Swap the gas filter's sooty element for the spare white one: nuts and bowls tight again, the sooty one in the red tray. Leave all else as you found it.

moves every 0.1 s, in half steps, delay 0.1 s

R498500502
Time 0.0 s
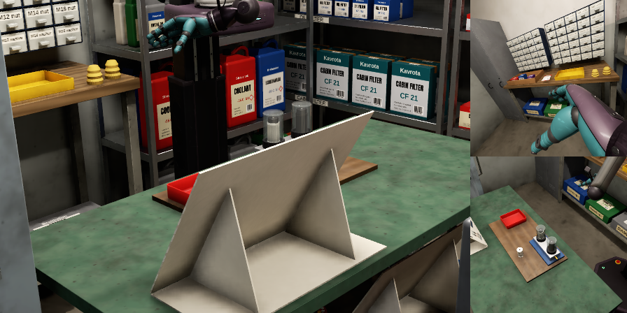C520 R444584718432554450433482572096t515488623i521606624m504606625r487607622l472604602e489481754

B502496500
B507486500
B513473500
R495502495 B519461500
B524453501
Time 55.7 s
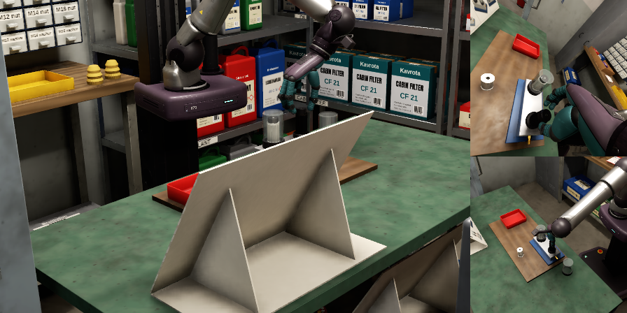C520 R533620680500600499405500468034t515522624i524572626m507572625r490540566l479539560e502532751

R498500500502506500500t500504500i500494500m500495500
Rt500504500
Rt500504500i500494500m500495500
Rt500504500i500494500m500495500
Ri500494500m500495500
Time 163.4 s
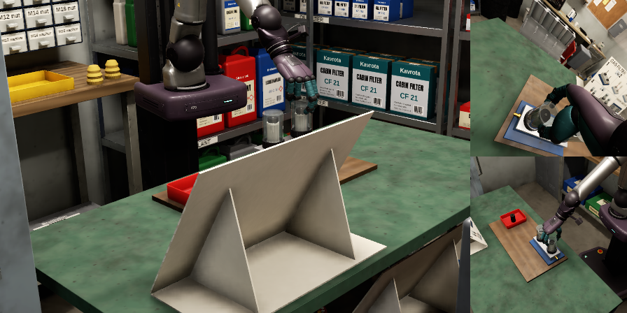C520 R533620681500600501556500417043t515518624i524576625m507576625r490541557l478541552e469516757

R498500502500574502500
R496498501500590502500
R496498501498604502500
R496498501497618504500
R498498500497628504500
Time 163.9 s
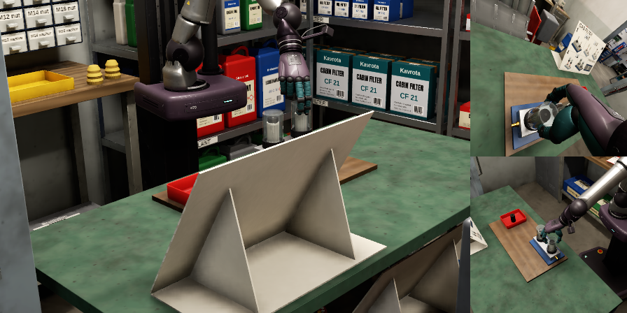C520 R532620681501600501500501400043t516518624i524576625m507576625r490542556l478542551e482519767

R498498500499634504500
R498498502500634502500
R498498502500634502500
R498498502500636500500
R498498502502636500500
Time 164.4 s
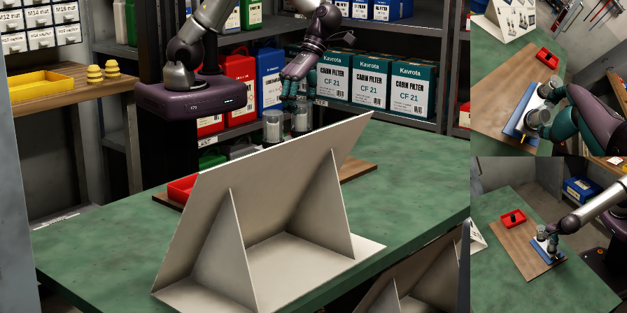C520 R532620680500600499418500442043t515516624i524575625m507575625r490542556l478542551e506532768

R498498502502636500500
R498498502502634500500t503523496m499490498r500501500
R498498502502622500500
R498498502504582501500
hold
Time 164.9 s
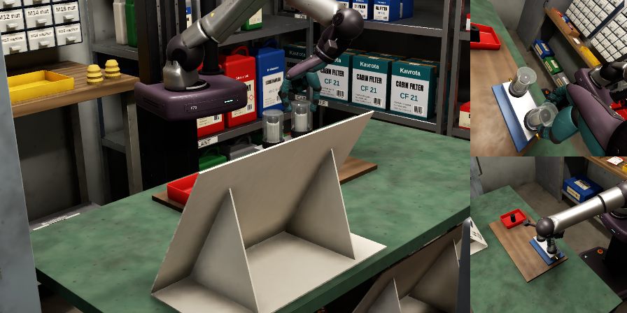C520 R532620681500600499405500532043t515517624i524575625m506575625r490543556l478542551e519548753

R498498502502516498500
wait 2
R498498500500500500500
hold
Rt501521496i499490498m500491498
R498498502500502500500t501509499i499495499m500496499
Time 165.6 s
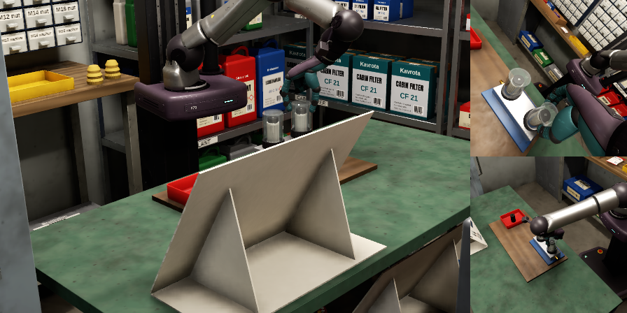C520 R532620681500600500409500542043t516517624i524575625m506575625r490543556l478542551e520550748

R498498502500504500500t500499500i500501500m500501500
R496498501500492500500t500497500i500502500m500502500
R496498499500474500500t500496500i500504500m500504500
R498498502500438498500t500494500i500507500m500507500r500499502l500499501
R498498502500402498500t500496500i500505500r500499504l501498505
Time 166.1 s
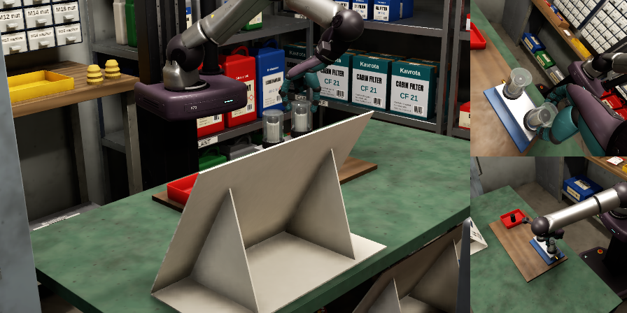C520 R532620680500600500406500535051t516513625i524579625m506579626r490543556l478542551e520550749

R498498502500376500500t500498500m501503500r500497505l500498503
R498498502498362502500r500498506l501498506
R498498502498356502500r500500504
R498498502498354502500t500501500r500501503
R498498502500354502500r500500502l500500502
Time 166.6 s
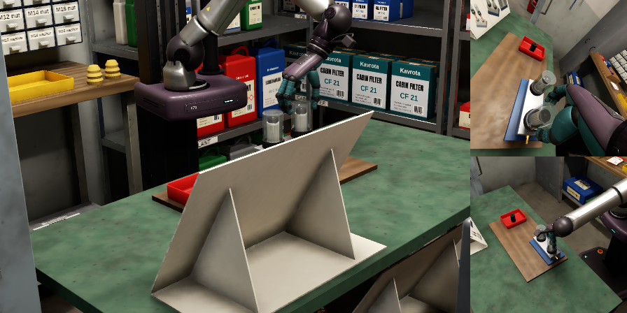C520 R532620680500600500414500449058t515510625i524583625m507583626r490541564l479539558e512537765

R498500502500356500500
R499500504500356500500r500499501
R499500504498360498500r500500501
R499498504498374498500
R497496504496396497500
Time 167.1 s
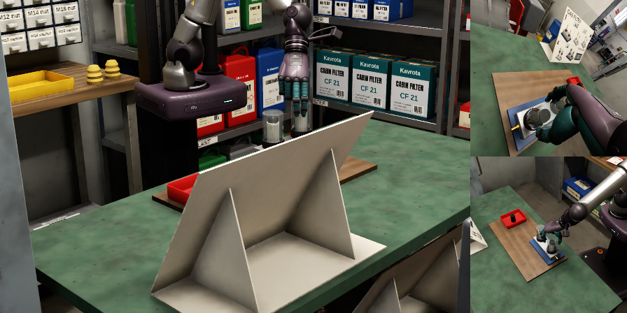C520 R532620680499600502498502400057t516511625i524583625m507583626r490540566l478539559e489521768

R498494502496416497500
R498494502498426498500
R496496499498432498500
R496496499498434498500e443494452
R496496499498434498500
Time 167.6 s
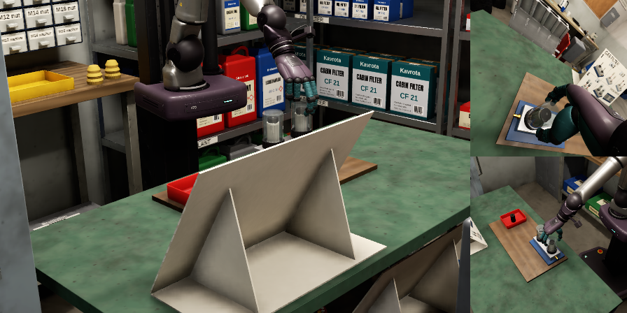C520 R532620681499600501554501416057t516511625i524583625m507583626r490540566l479539559e472516759

R498496500498434498500e454502449
R498496500500432498500
R498496500500420498500
R498496500500406498500
R498496500500390498500
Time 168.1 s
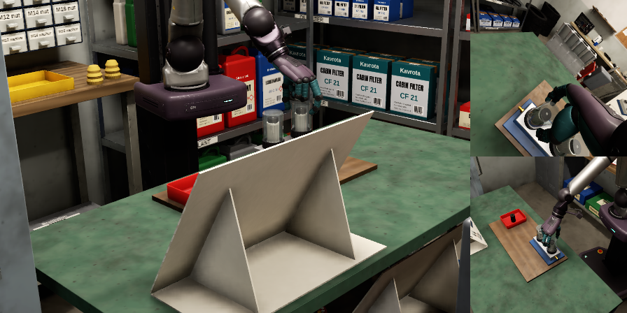C520 R532620681498600500588502453057t516511625i524583625m507583626r490540566l479539559e462517748

R500496500501376496500
R500496500501366496500
R498498500502360498500
R496498499502356500500
R494500499502356500500
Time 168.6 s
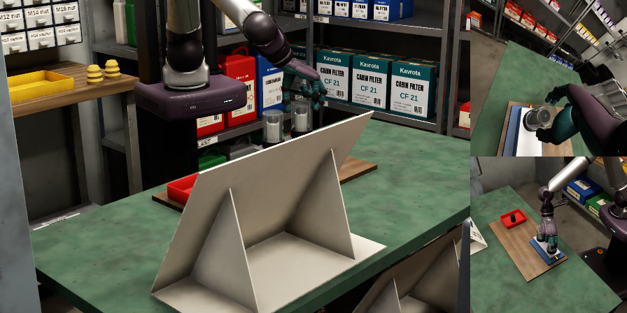C520 R533619681500600499591500541057t516511625i524583625m507583626r490540566l479539559e457525728

R494500499502376500500
R494502501502420502500
R494502501
hold
hold
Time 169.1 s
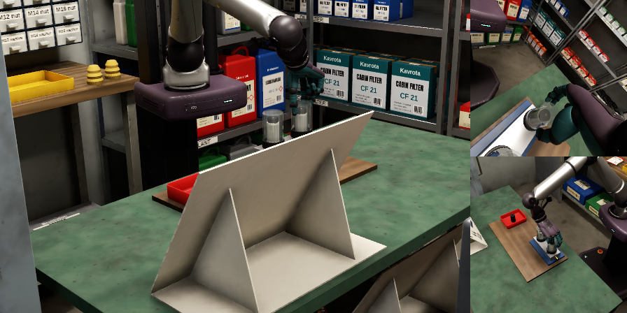C520 R532619681500600500548500588057t516511625i524583625m507583626r490540566l479539559e463537712

hold
R500500500500496500500t499504500i500495500m500495500
R500498502500494500500t499505500
Ri500495500m500495500
R498498502t500504500i500495500m500494500
